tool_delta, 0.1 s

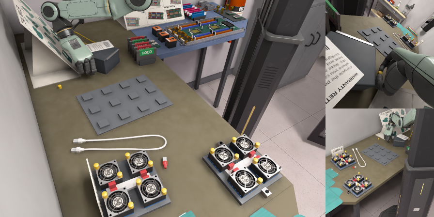R -294 576 815, 1 100 6, 70 3 -71, 0, tips 22 41 128, 24 69 131, 8 52 79, -13 50 71. Base. Camera 594, 4 69 73, 100 -5 0

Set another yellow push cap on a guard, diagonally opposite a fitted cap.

R493520488500499511499t501504499i501496498m500500498r500501498 B500500500
